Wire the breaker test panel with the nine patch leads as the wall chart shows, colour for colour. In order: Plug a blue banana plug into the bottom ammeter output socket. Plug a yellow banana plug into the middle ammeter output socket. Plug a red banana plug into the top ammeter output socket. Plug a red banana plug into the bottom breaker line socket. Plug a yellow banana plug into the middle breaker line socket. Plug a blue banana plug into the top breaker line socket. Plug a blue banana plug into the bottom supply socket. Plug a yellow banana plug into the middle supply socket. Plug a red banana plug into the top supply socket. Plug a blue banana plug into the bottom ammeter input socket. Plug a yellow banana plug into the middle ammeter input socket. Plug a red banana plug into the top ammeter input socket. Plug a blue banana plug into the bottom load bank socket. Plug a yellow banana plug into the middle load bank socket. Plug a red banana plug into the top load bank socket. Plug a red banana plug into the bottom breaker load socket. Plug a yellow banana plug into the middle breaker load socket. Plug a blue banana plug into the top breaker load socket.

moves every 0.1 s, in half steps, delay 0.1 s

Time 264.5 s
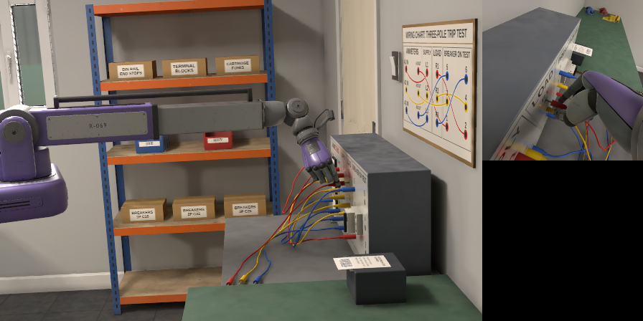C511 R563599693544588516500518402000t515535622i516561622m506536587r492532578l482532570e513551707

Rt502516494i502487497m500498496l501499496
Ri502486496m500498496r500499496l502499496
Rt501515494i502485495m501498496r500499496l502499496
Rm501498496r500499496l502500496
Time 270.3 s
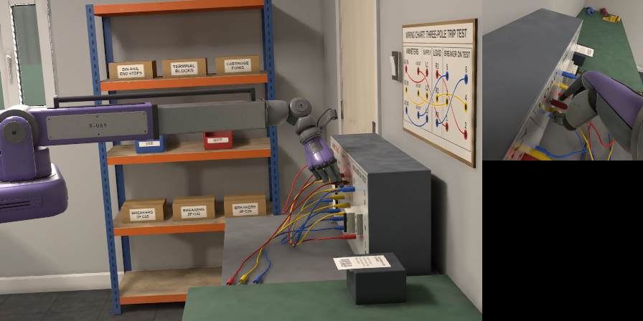C511 R565598693544588516500517402010t515527622i515568623m506536587r492531578l482532570e514550708

R492500497
Rt500504500i500495500
Rt500506500i500494499
Rt500506500i501494499
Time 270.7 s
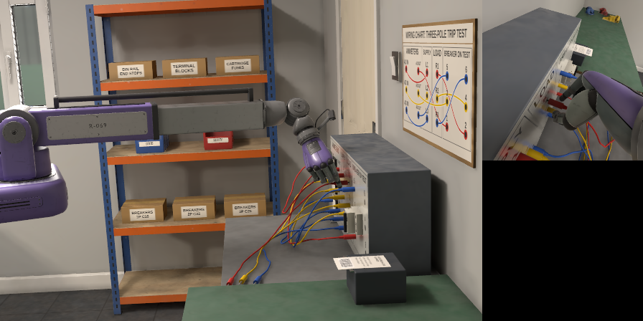C511 R564599693544588516500517402005t515530622i515564622m506536587r492531578l482532570e514551708

Rt500505500
Rt500505499i500501500
Rt500504500i499503501
Rt500500499
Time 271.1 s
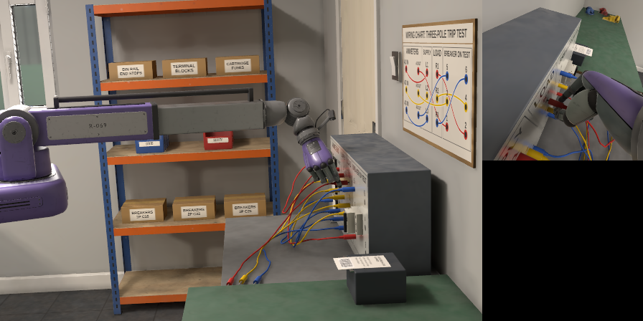C511 R564599693544588516500517402000t515535622i516563622m506536587r492531578l482532570e514551708

Rt500499500i500501500
Ri501497500
Ri500499500
hold
Ri500498500
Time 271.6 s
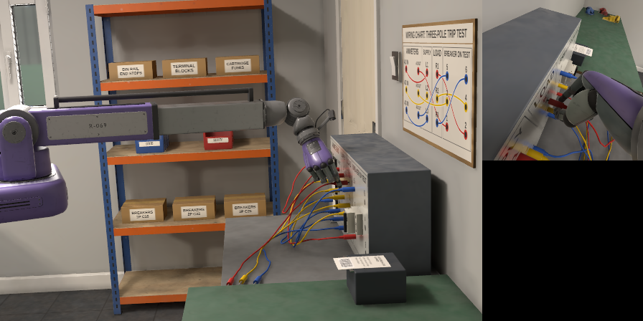C511 R564599693544588516500517402000t515534622i516563622m506536587r492531578l482532570e514551708

Ri501496499
Ri501495499
Ri500501500
Rt500507498i500497500m500500499r500500499
Rt501512496i501491498m501498496r500499496l501499497
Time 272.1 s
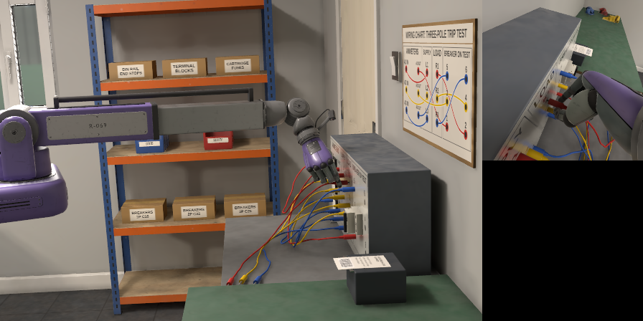C511 R564599693544588516500517402000t515534622i516561622m506536587r492531578l482532570e514551708

Rt502515494i502486496l502499496
Ri502486496m500498496r500499496
Rt502515494i503485495m500498496r500499496l502499496
Rm500498496r500499496l501499496
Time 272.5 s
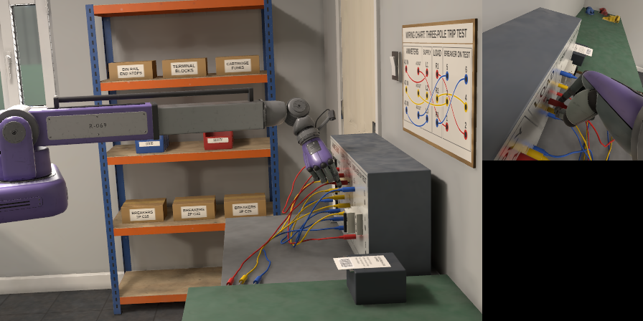C511 R564599693544588516500517402000t515537621i516559622m506534582r492530575l483531566e514551708

Rm500499496r500499496l501499496
Rm500499496r500499496l501500496
Rm500499496r500499496
Rm500499496r500499496l500500498
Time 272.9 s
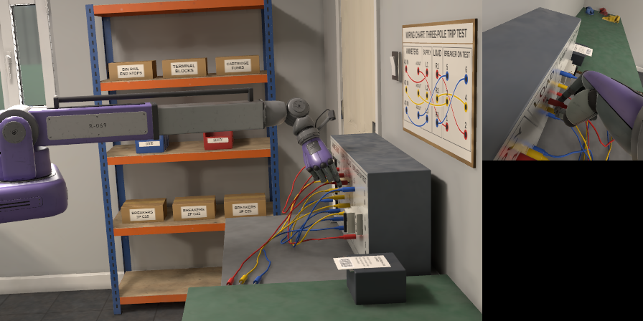C511 R564599693544588516500517402000t515537621i517559622m506532577r492529570l484530560e514551708

R498496499t502518493i502482494m500500496r500499496l500500498
Rt504528486i504472488l500501499
R499494502t504531484i505467485m500500498r500500497l500501499
R501494503t505531483i506467484m500500497
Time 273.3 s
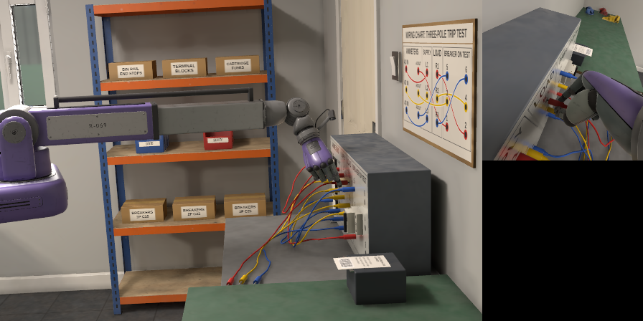C511 R564599693544588516500517402000t515538621i517559622m507532573r492528566l483531558e514550708

R503496502r500501497
R507498500
R512498500
R516498501
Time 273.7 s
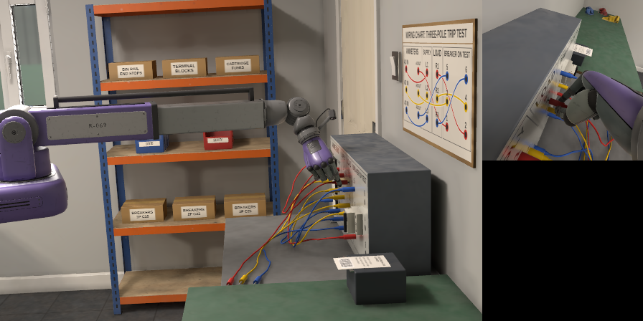C511 R564598693544588515500517402000t514538621i516559622m507532570r492529564l483531557e515550708

R521498502
R523498501
R525500502
Rt512529484l501500500
